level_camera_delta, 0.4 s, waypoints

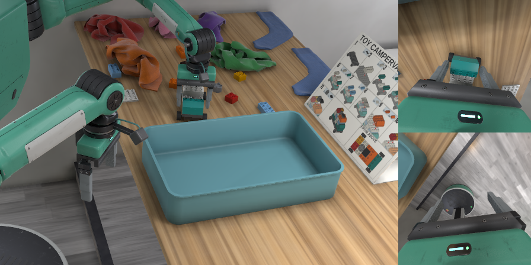R -128 799 948, 0 100 0, -28 0 -96, 110. L 79 960 1526, 0 100 1, -100 1 -2, 77. Base. Camera 1025, 6 57 82, 99 -10 0

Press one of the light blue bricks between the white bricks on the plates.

R501501500500500500500 L504469502500501500503 B500500500
